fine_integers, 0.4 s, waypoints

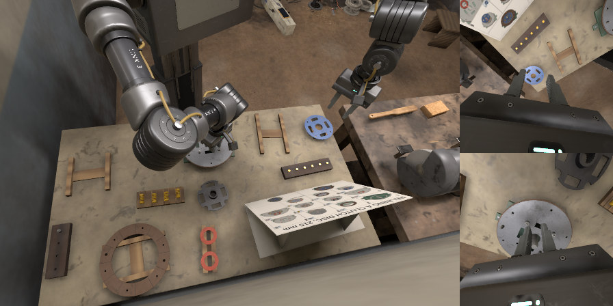R 351 -119 99, 0 0 -100, 22 -98 0, 20. L 549 201 309, 0 0 -100, -97 -22 0, 43. Base. Camera 672 -391 878, -31 34 -89, 61 79 9
35082,-11934,9850,31213,3502,0,1965,54946,20093,30898,-24553,19582,12,4254,0,0,0

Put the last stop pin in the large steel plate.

38576,-27431,10579,31212,3501,-4,2365,54949,19970,30923,-24545,19576,22,4255,-1,-2,-1
